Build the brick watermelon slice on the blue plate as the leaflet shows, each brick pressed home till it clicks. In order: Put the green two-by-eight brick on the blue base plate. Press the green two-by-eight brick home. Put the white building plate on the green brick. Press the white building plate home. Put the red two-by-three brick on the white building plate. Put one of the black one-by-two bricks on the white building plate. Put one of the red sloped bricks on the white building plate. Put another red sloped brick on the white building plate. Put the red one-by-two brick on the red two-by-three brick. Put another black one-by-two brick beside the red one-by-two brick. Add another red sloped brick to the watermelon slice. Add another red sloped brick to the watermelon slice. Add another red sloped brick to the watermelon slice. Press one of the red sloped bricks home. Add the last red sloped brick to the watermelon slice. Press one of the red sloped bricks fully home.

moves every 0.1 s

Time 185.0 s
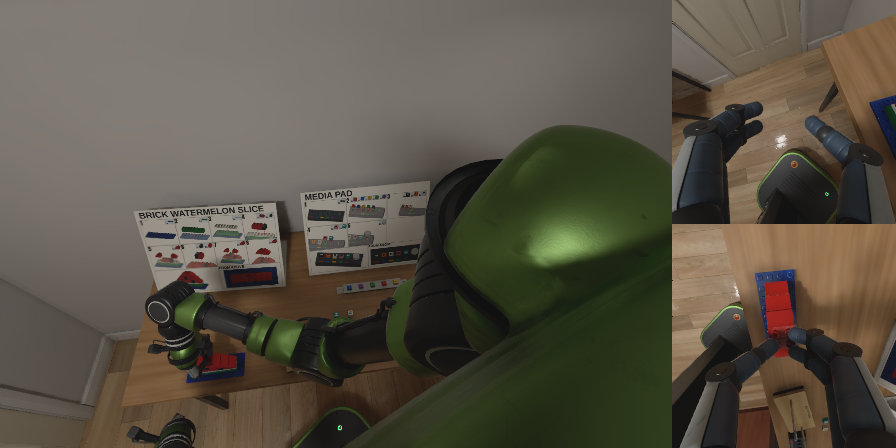C552 R412711298498600507489493599020t500480646i512518647m488517648e493650285 L400708249439579494521523595046t500532645i512469647m488469647e469648159

Rt500474499i500523500
Ri500516499m500517498
Rm500508499
hold
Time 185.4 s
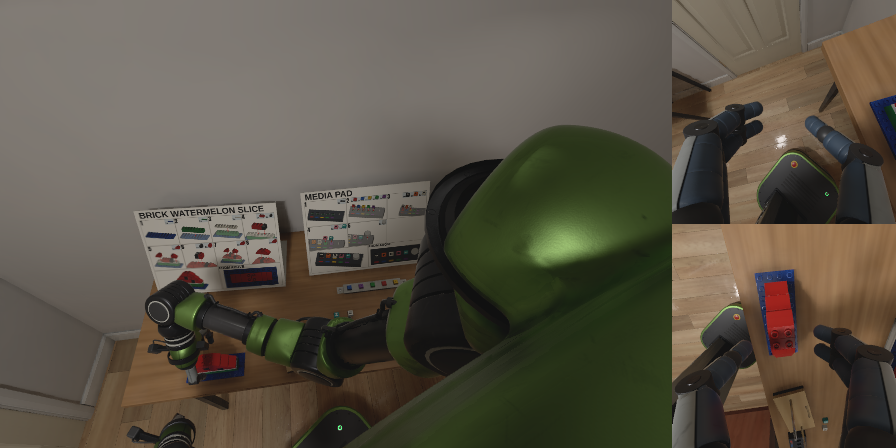C552 R412711298498600507489493599070t500455646i512541647m488543647e493650285 L400708249439579494521523595046t500532645i512469647m488469647e469648159

hold
R501497499t500501500
R501495499
R502492500
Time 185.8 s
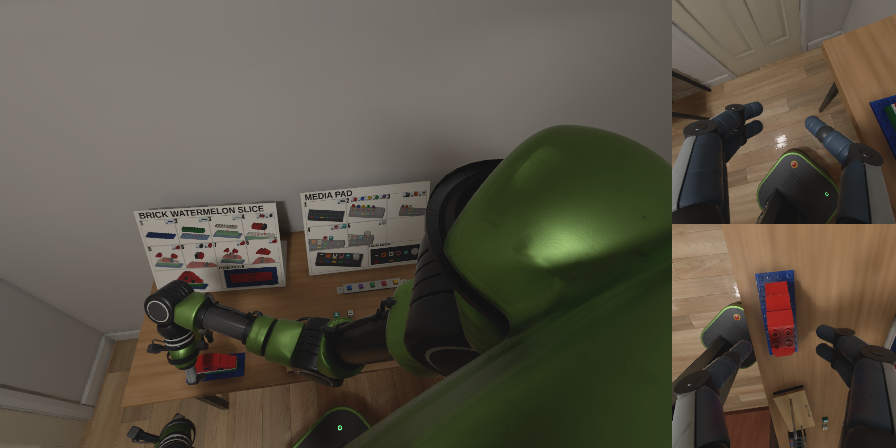C552 R412710298498600507489493599071t500455646i512543647m488543647e493650285 L400708249439579494521523595046t500532645i512469647m488469647e469648159

R502491500
R502490500501500500500
R505487502503502501500
R512483506506504502500
